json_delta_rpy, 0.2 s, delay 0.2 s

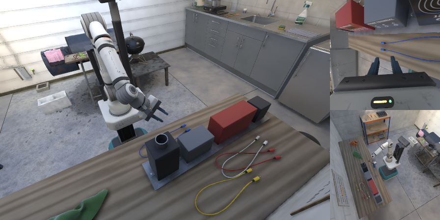R 468 138 1048, 19 61 -77, 17 -79 -58, 32. Base. Camera 940 -99 1596, -64 34 -69, 50 86 -4

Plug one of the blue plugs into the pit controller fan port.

{"arm": {"position": {"x": 2.1, "y": 15.2, "z": -9.3}, "rotation": {"roll": -1.8, "pitch": -8.0, "yaw": 10.5}}}
